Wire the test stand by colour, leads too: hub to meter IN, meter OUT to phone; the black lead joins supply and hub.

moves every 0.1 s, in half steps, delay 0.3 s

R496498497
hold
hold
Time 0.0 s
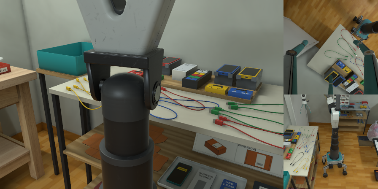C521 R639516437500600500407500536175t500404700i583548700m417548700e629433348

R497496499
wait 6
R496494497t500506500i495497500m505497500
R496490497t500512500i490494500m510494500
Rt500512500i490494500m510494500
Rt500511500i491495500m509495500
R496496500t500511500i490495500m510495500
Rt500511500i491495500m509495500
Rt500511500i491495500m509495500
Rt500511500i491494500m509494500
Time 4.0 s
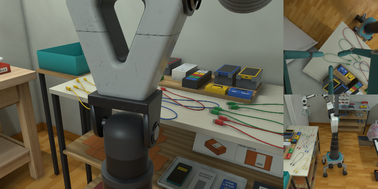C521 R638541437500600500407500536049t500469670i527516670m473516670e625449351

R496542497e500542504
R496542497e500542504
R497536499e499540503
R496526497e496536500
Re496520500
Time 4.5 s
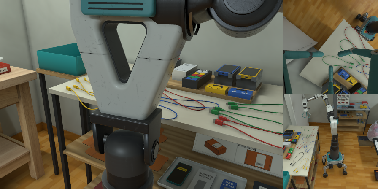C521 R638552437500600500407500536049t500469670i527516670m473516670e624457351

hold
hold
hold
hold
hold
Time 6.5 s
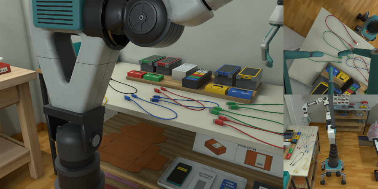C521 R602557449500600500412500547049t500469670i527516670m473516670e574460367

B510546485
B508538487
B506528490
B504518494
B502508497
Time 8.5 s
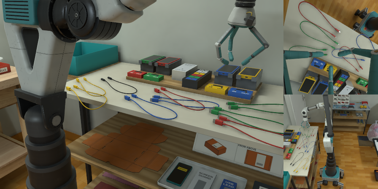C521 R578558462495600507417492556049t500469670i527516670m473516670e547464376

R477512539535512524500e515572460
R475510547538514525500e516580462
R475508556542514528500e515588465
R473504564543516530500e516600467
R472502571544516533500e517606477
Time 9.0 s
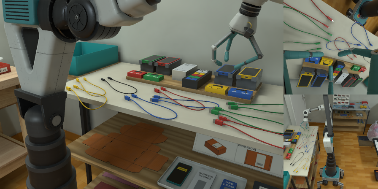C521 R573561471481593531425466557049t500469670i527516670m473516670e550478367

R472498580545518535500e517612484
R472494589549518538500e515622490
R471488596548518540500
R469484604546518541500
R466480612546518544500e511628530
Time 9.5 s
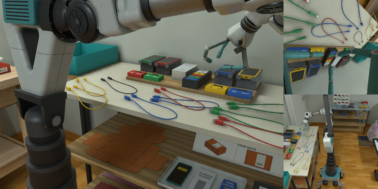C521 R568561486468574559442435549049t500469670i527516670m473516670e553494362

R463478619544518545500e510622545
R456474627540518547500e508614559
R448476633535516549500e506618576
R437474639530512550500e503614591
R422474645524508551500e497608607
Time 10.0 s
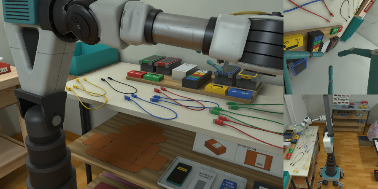C521 R560555514460532586476406524049t500469670i527516670m473516670e556528369

R404472649519506549500e493598621
R384472653513502547500e489584634
R361472654507496544500e483570644
R338468652500490543500e480554655
R316460648492486540500e474536662
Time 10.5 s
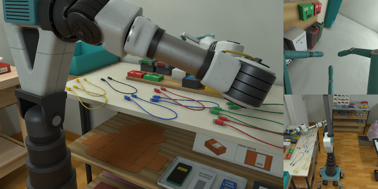C521 R545548546461498592515401504049t500469670i527516670m473516670e557550394

R293450640485484537500e468516668
R276442628476482535500e462494669
R263452613459482542500
R266482595434484555500
R281526574410490565500e450450646
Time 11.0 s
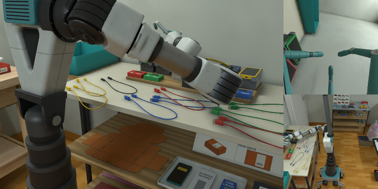C521 R508539580455487588545411510050t500469670i527516670m473516670e551558431

R308566551393500567500e451442627
R342596531386512562500e454436610
R382604516389518551500
R421596509400520537500
R454580502413518519500
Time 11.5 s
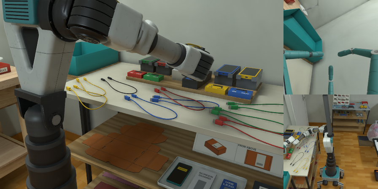C521 R463541599448509585572451550050t500469670i527516670m473516670e542551458

R471562492426514500500
R484546482435508484500
R490534469445500468500
R498522458451490458500e463390551
R505510450456484455500e461390545
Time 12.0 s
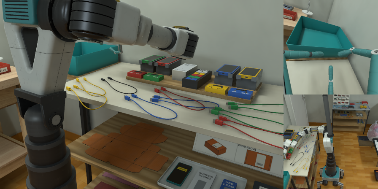C521 R446565601451553569585513551050t500469670i527516670m473516670e534537476

R514498445461484455500e460394536
R516490440463484459500e458406531
R518482439466482461500e456414528
R518478439468484465500e457424522
R517474442470484468500e459430517
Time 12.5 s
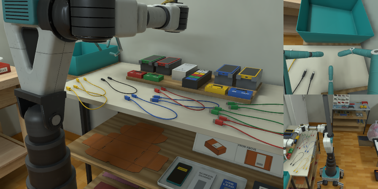C521 R448572590467585541585508551050t500469670i527516670m473516670e526515487

R516472444472486472500e462438513
R514472450475488477500e466444509
R514472457478490480500e468452508
R510476463482492482500e473464505
R507478469486492487500e477476508
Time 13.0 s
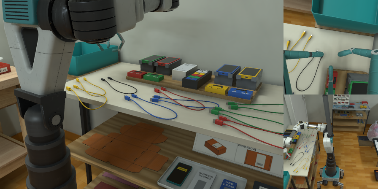C521 R453569575487598516579501561050t500469670i527516670m473516670e518497491

R504484478488494490500e480482506
R502488486
hold
R498496496499500498500
hold
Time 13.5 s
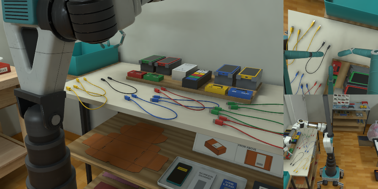C521 R457564566499600501575500566050t500469670i527516670m473516670e513488492

hold
hold
hold
hold
R499500498
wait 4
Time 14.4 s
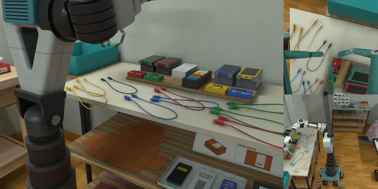C521 R457563566500600500575500566050t500469670i527516670m473516670e513488492

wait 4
R497502499t500500499i500500499m500500499
R501526497t500506497i495497497m505497497
R504556495t500511497i491495497m509495497
R509590495t500506497i493496497m507496497
R511608494t500501500i499499500m501499500e511556508
R511610494t500503499i497498499m503498499e510556506
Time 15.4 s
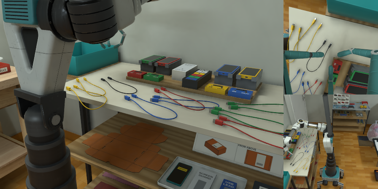C521 R457566565500600500575500566043t500473668i524514668m476514668e513488492

R511598494500500500500t500514494i486492493m514492493e507552505
R507578496t500501500i499499500m501499500e503544505
R503560496t500497503
R499536498500500500500i507504504m493504504
hold
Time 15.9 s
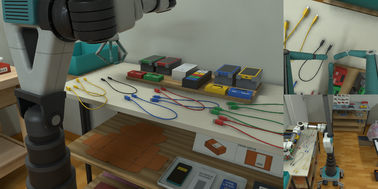C521 R460588564500600500575500566014t500486663i511507663m489507663e516499492

hold
hold
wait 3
R485522501500504500500
R472546503502508499500
R472562503500508500500
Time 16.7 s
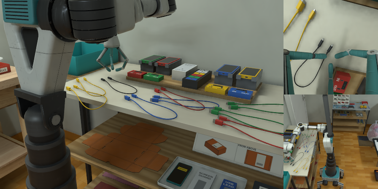C521 R460595564500600500575500566028t500480668i518510667m482510667e516504493

R481556503502506499500
R491536500
hold
hold
hold
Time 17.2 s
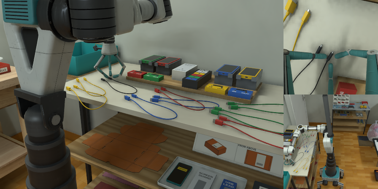C521 R457605565500600500578500563028t500480668i518510667m482510667e513510495

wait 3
R497500499
R497502499
Rt500503500i498499501m502499501
Rt500509500i493496501m507496501
Rt500501499i499499499m501499499
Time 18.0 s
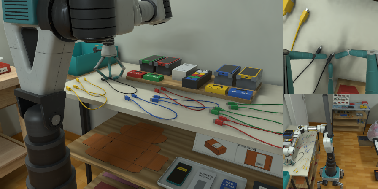C521 R456606565500600500578500563028t500480668i518510667m482510667e512511495

Rt500504498i495497497m505497497
Rt500504498i495497497m505497497
R499500498
hold
Rt500504499
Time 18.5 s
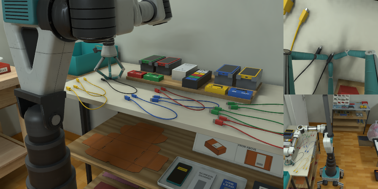C521 R456606565500600500578500563014t500486666i511507666m488507666e512511495

R497502499
Rm502497499
R497500499
hold
hold
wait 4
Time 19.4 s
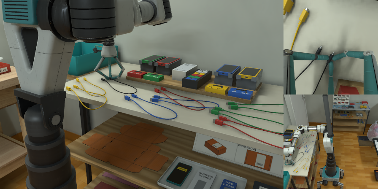C521 R456606565500600500578500563012t500487666i510507666m490507666e512511495

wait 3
R504462498499492498500t500503498i499497500m502496499
R514424493499480498500
R544400477500456500500
R582404457500436500500e581446451
R615430440498422501500e605458429
R633456431498418501500e612474417
R640476427498418501500e613490405
R644484425497418499500e604496401
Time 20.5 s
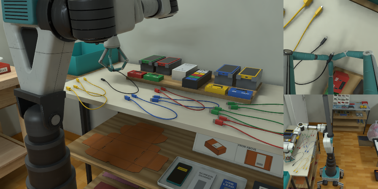C521 R463593561500600500562499578012t500487666i510506666m489506666e520504490

R644484425499418498500e595498396
R642486426499418498500e587502391
R642486426499418498500e578502389
R642488426497418499500e570506387
R644488425497418499500e561506387
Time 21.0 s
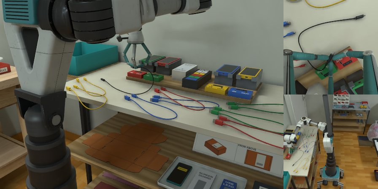C521 R497586543500600501498499600012t500487666i510506666m489506666e548500463

R642488426497418499500e551506390
R633494431499420498500e541508397
R615502440499426498500e531510412
R579522457499442498500i500498500m501496499
R543538478499460498500
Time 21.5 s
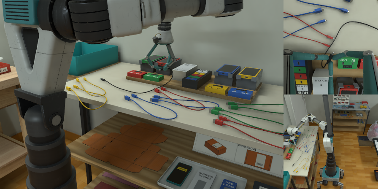C521 R526584528499600500445500584012t500487666i510506666m489506666e559500443

R513534491499478498500
R501518497
hold
hold
hold
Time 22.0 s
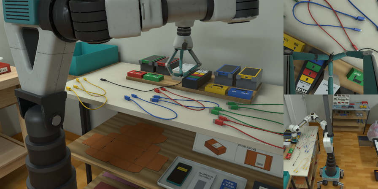C521 R543589519500600500416500555012t500487666i510506667m489506667e563504430

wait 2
R496510502
R496524502500498500500i500497499
R496530502
R496530500
R498526501
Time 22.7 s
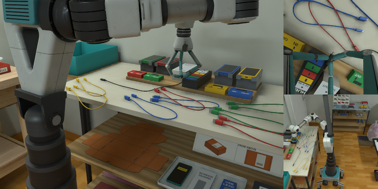C521 R543591519500600500416500554012t500487666i510506667m489506667e563505431

R499528503
R502524508
R505518509t500504499i498497498m501499499
hold
Ri495498498m503499499
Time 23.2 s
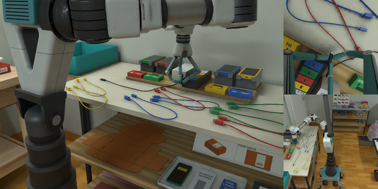C521 R543598519500600499415500553011t500488666i511506667m490504666e563508432

hold
R497498499
hold
hold
R492484493503486501500
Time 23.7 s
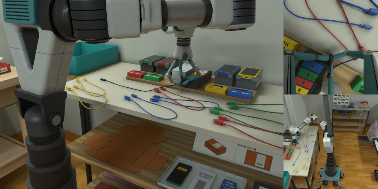C521 R544599520500600499415500553009t500489666i510507667m492505666e563509433

R485472488503470501500t500502500e503486485
R482466487503454501500i498498499m501499500e502482487
R483472493500442500500
R485480501500430500500
R487484505500420500500
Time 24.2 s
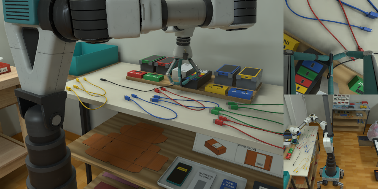C521 R542597519500600501410500544009t500489666i510507667m492505666e563507431

R486486507500414500500
R485486506499412498500e497494511
R486488507499410498500i497497498e497492511
R489488508500410500500t500503499i496496498m502499499e497494508
R491494509500412500500m503498499e497498508
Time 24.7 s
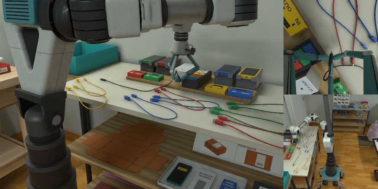C521 R540593520499600501400499495009t500489667i510507667m492505666e563506431

R497500511502412499500
R498504513502412499500t500504498
R500506513502412499500i496496497
R500506513500414500500
R500506513499418498500e497502511
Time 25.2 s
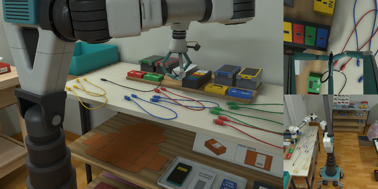C521 R538592522499600500425500434008t500489667i510507667m493504666e562505434

R498506510501430497500
R501504506502444499500
R511506499500466500500t500502499m501500499
R519508490500482500500i497497498m500500499
R523506488i498496499
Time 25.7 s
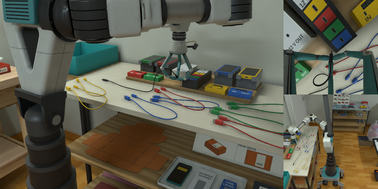C521 R539594525500600500479500402008t500490666i510507667m493504666e562506437

R520502487i500494499m501499499
R516500492500504500500t500503499m502499499
R509500495500506500500i500493498m502499499
R504500498500508500500
R503500496500510500500
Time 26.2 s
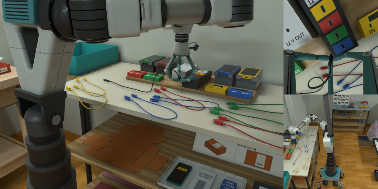C521 R542596523500600501495501400007t500489666i507508667m493504666e563507434

R503500496500510500500
R503498496500510500500
R503498496500510500500
R503498496500512500500
R503500496500512500500
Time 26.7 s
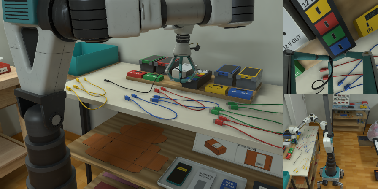C521 R543596523500600501489501401007t500489667i507507667m493504665e563507434

R504500495500512500500
R504500495500510500500
R504498495500510500500t500505497i500495499
R504500495500512500500
R504500495500512500500
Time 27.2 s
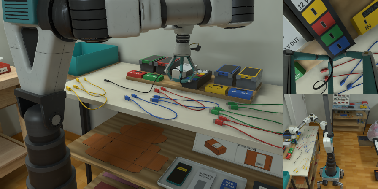C521 R543596523500600500482500402007t500488667i508506667m493504665e563508433

R503500494501512502500
R503500494501510502500
R504500495500508500500
R503498496
hold
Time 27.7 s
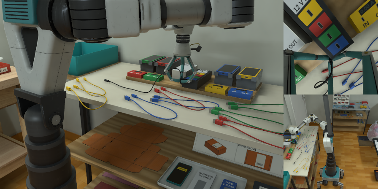C521 R543596522500600500475500403007t500489667i508505667m492504665e563508433

Rt500504498i499498499m503497499
hold
hold
R500498500t500506496i496496497m506494496
R497498499t500509495i492494495m509492494
